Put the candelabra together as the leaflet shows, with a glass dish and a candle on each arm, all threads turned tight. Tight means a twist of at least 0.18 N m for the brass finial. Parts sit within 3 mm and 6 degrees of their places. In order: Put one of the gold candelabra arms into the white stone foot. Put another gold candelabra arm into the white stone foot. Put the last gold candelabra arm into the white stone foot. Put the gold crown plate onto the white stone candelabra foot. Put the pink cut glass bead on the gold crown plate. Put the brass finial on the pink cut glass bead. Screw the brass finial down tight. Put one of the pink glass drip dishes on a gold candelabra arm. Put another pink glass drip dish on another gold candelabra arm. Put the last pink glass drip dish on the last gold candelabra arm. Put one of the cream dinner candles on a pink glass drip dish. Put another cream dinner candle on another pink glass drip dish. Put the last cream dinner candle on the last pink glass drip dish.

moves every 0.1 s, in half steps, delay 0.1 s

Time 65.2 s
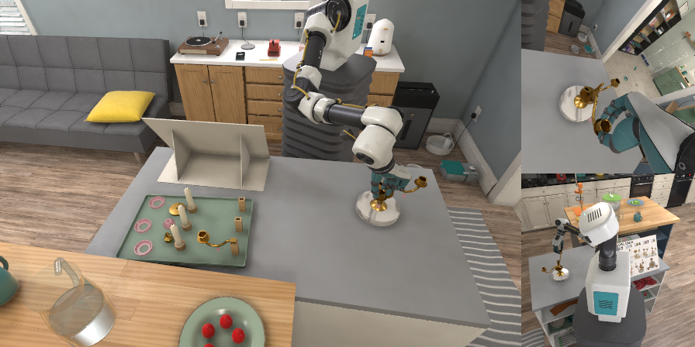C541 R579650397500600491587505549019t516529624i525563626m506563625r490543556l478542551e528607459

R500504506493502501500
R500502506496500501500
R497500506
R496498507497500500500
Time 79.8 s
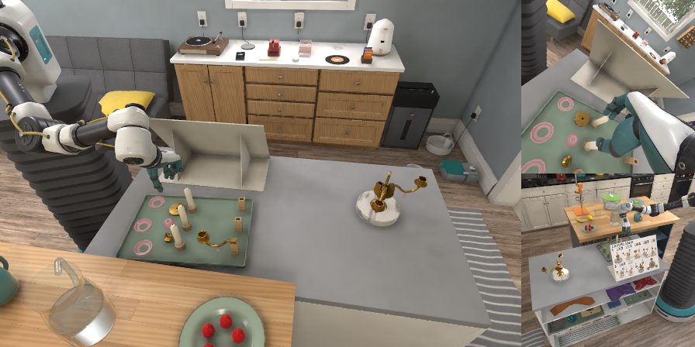C541 R423647409496600495519506598043t515518624i524576626m506575625r490540566l478539560e351608416

hold
hold
hold
hold
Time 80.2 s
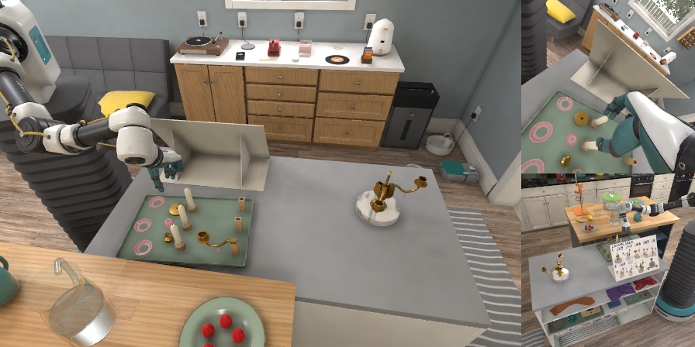C541 R424647409496600494518506598043t515518624i524576626m506575625r490540566l478539560e351608415

hold
R500498497500506500500
R503500494500514500500
R507502490501524499500
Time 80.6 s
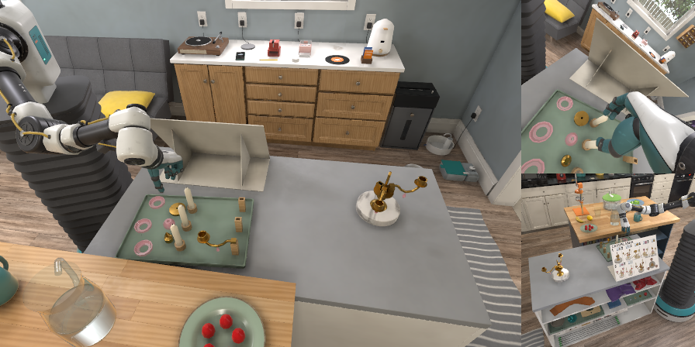C541 R424647409495600495521506598043t515518624i524576626m506575625r490540566l478539560e351607415

R510504487501532499500
R514504483500536497500i500499500
R515504482500538497500
R515506482500540497500
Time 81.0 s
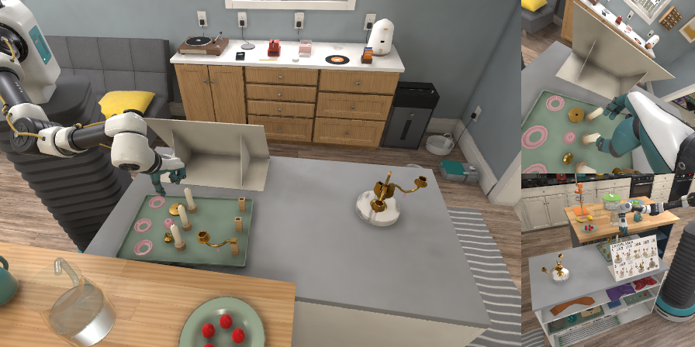C541 R428649406495600496542505591042t515518624i524575626m506575625r490540566l478539560e349607413

R515506482501540499500
R515506482500540500500
R517506480499540499500
R515508482500540497500
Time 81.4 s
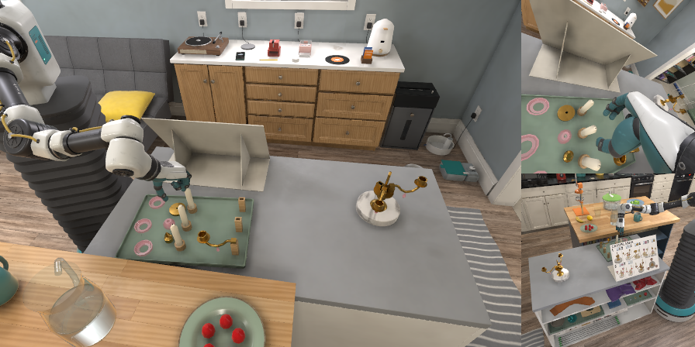C541 R431651401495600498566505575042t515518624i524575626m506575625r490540566l478539560e346607411

R515506482500540497500
R515506482500540497500
R515506482499540499500
R515508482499540499500
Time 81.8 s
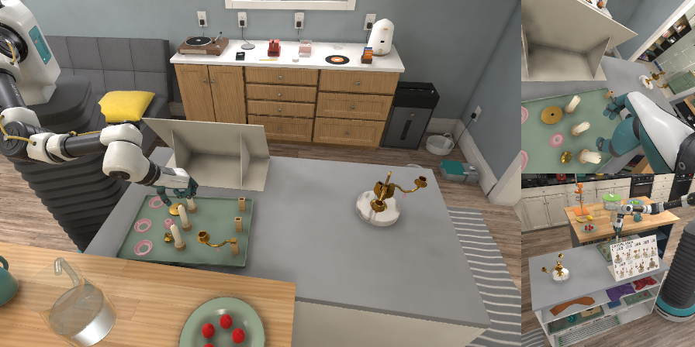C541 R435653397496600500584504554042t515518624i524575626m506575625r490540566l478539560e343608409

R515506482500540497500
R515506482500540497500
R515506482499540499500
R517508483499538499500
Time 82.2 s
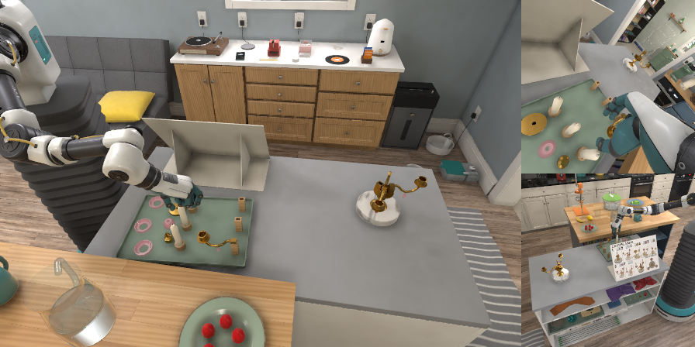C541 R439655393497600501596503528042t515518624i524575626m506575625r490540566l478539560e342610410

R517506483497540497500
R517506483497540497500
R515506482499540499500
R515506482499540499500
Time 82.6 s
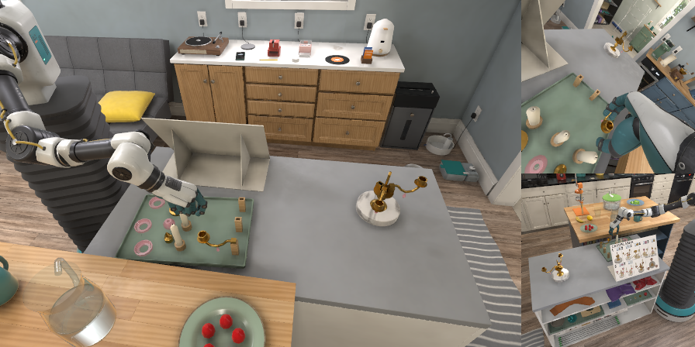C541 R443657389498600501600502501042t515518624i524575626m506575625r490540566l478539560e343614413

R515506482499540499500
R517506483499538499500
R515506482499540499500
R515508484497540500500
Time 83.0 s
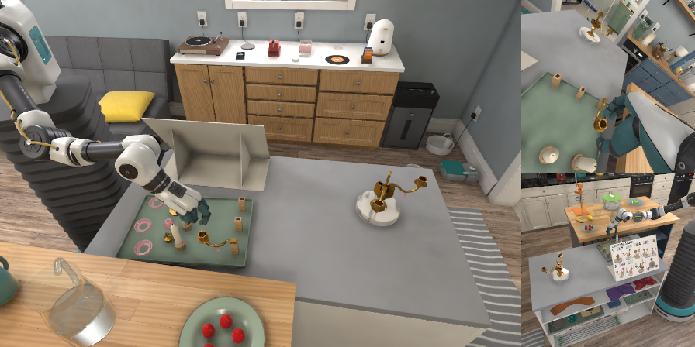C541 R447659385499600502596501473042t515518624i524575626m506575625r490540566l478539560e348616418

R515508484496538499500
R515510484496536499500
R511514486499530499500
R504522493500518500500
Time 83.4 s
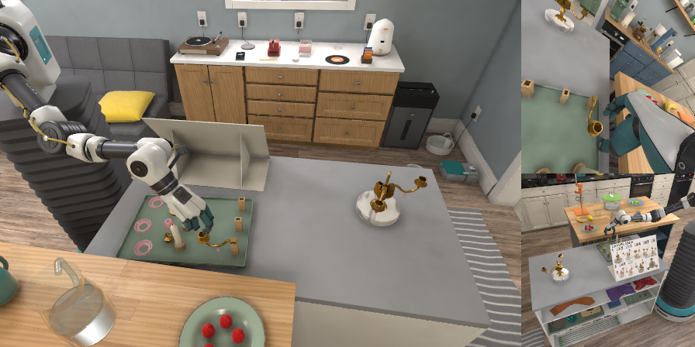C541 R451662381500600500586500449042t515518624i524575626m506575625r490540566l478539560e355617426

R499526499499508499500
R496518501
hold
hold
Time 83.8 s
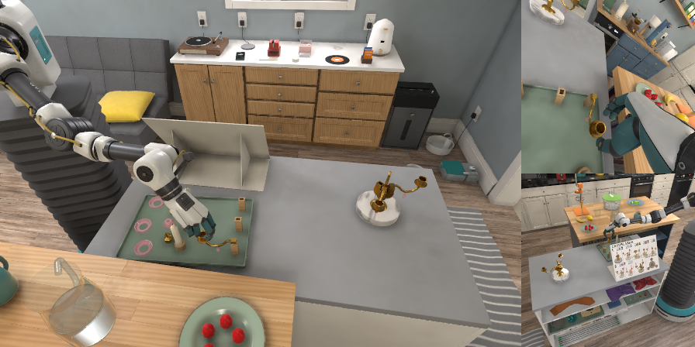C541 R451667380500600500583500444042t515518624i524575626m506575625r490540566l478539560e358616429

hold
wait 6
R497508503
R496522504
R496526504
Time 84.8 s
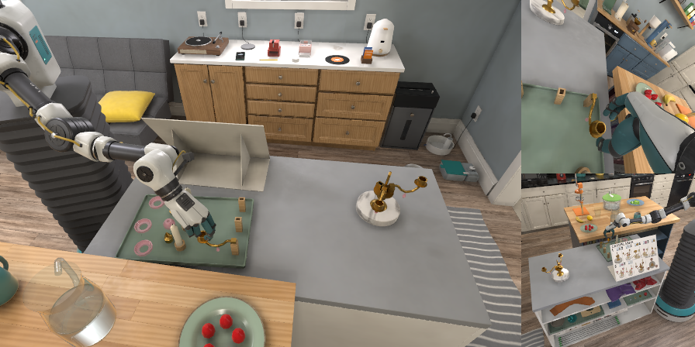C541 R451667380501600500583500444042t515518624i524575626m506575625r490540566l478539560e358616430

R494520503499500501500
R494508503
R494500503
hold
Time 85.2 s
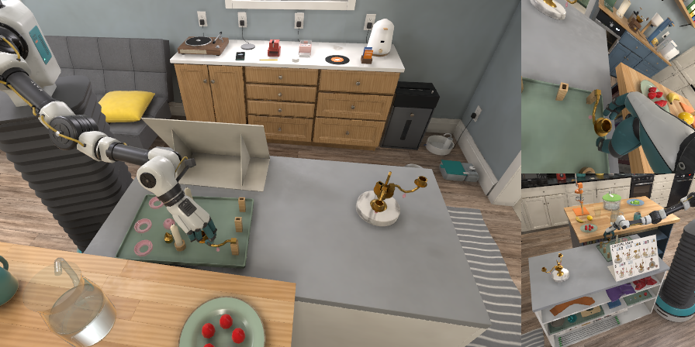C541 R451672380500600500583500444042t515518624i524575626m506575625r490540566l478539560e360616432

hold
hold
hold
R496494501
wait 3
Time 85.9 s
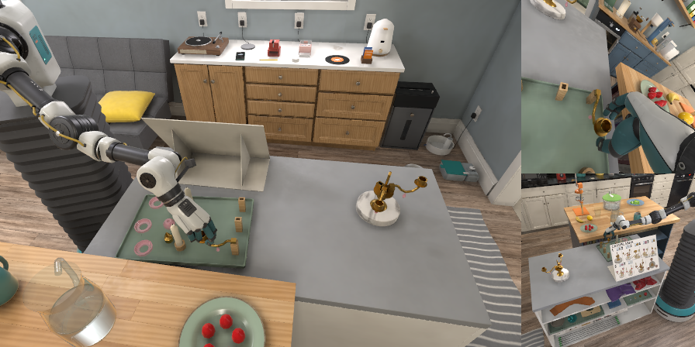C541 R451673380500600500583500444042t515518624i524575626m506575625r490540566l478539560e360616432

Rt500512500i500487500m500489500
hold
Rt500512500i500493499m500488500
Rt500505500i500497499m500495500
Rt501506498i499493498m500498499
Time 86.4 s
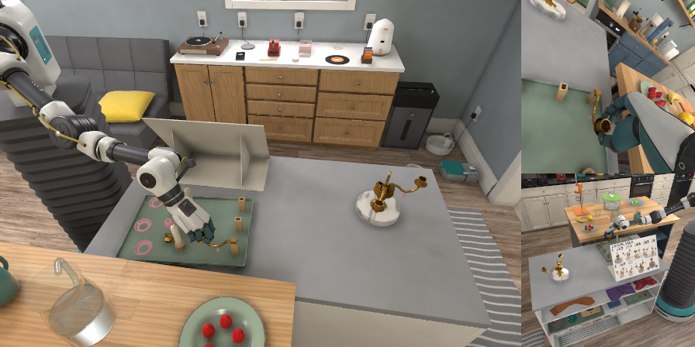C541 R451673380500600500583500444022t515528625i524565626m506565625r490540566l478539560e360616432

Rt502519493i498486496m500493496r500501498l501501498
Rt502522492i498485496m500492496r500500497
Rt502519494i498487497l501501497
Rt502519494i498487496r500500497
Rt502521493i497485496m500492497r500500497l501500498
Rt502523492i497485495m499491497l500500498
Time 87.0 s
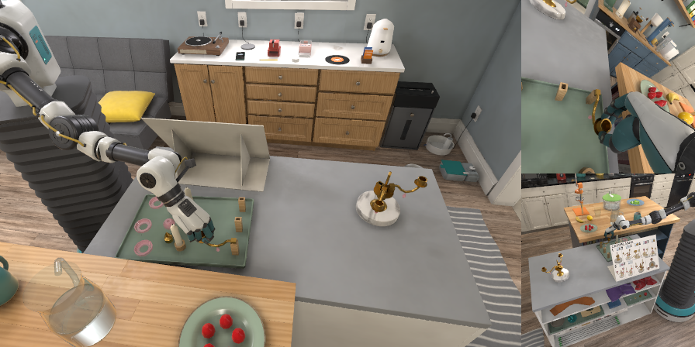C541 R451673380500600500583500444019t515529624i524564626m506563624r490540563l479540557e360616432

Rr500500497l500500498
Rt502520493i498487495m500493497l500500498
Rt502514496i499490497m500496498r500501497l500501498
Rt502513496r500501497l500501498
R494494503501500496500l500501498
R493492501504500487500t501513496r500501498l500501498
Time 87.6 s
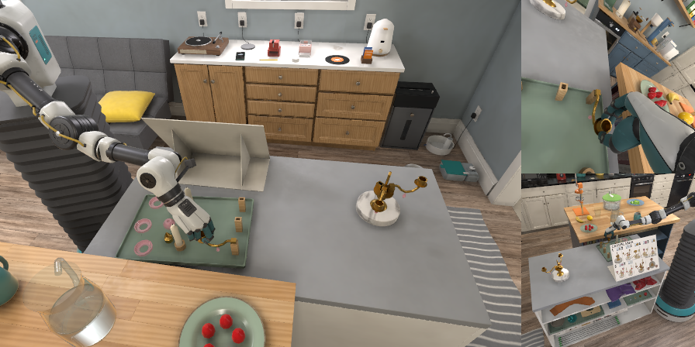C541 R451673380500600500583500444019t515529624i524564626m506563624r490541557l478541553e360616432

R492490500506500483500
R492490500504500484500t501514496r500502499
R494488503503500489500t501517495i498487496m500494498
R494484503501500493500t502519494i498486495m500492497
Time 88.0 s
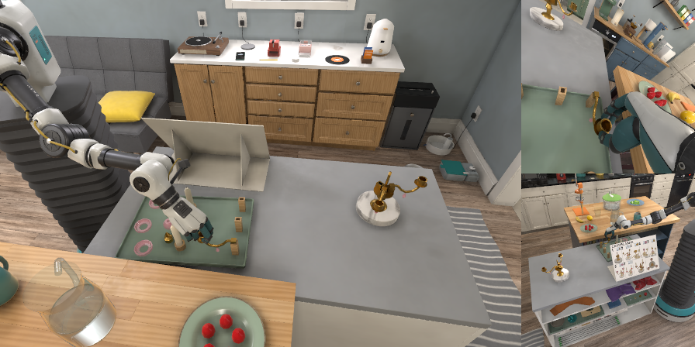C541 R451672380509600503582494444019t515529624i524564626m506563624r490542556l478542551e353620427

R497482503t502522493i497484495m500491497
R497488503t502519494i497486495m500493497
Rt502517495i497488496m500494498
Rt501514496i498489497m500496498
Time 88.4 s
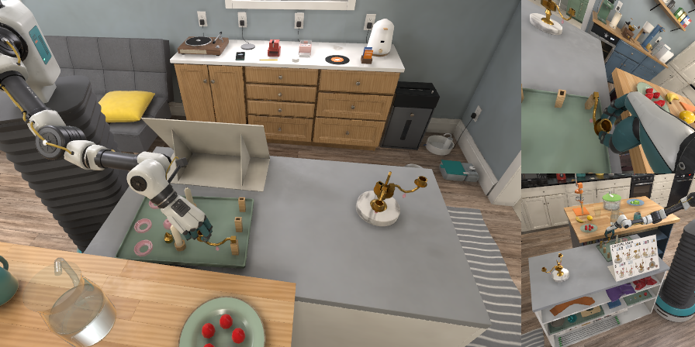C541 R451671380512599503582492443019t515529624i524564626m506563624r490543556l478542551e351621426

hold
hold
hold
R496486504
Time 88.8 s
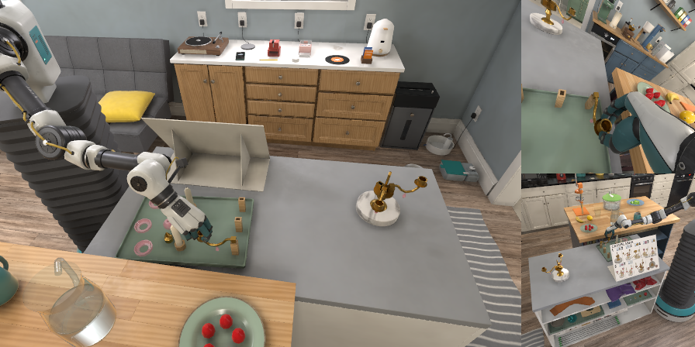C541 R451671380512599503582492443019t514529624i524564626m506563624r490543556l478542551e351621426

R496478504t502513497m500496499
R496470501
R496468501
R494466503500506500500i498490497
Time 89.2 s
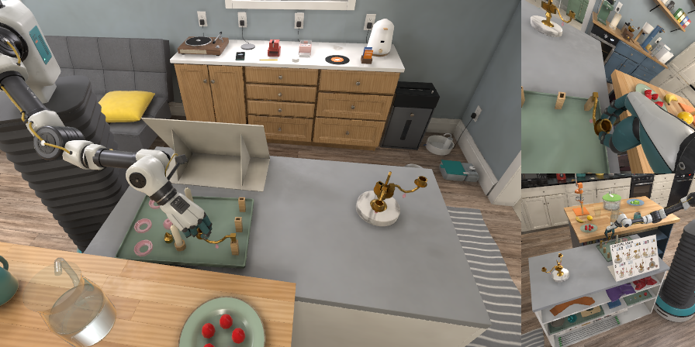C541 R451667380512599503582492444019t514529624i524564626m506564625r490543556l478542551e351620425

R493468507500512500500t502514496i498489496m500495498
R490464513500520500500t503516495
R489456514500526500500t503517495i498488496m500494498
R489448517500530500500
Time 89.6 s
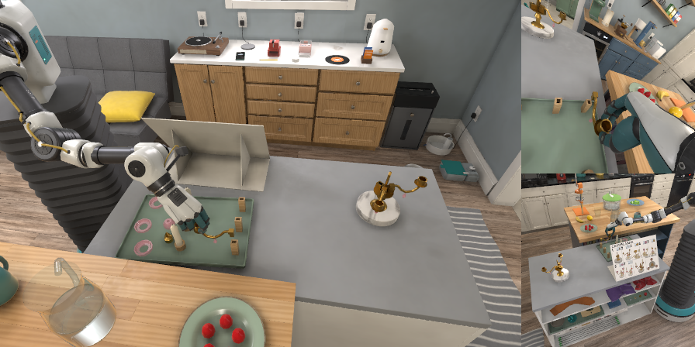C541 R450661381512599502576492436019t514529624i524564626m506563625r490543556l478542551e349621424

R487442521500534500500t503518495i498487496
R487440521500538500500
R486440520500538500500
R486440520500538500500
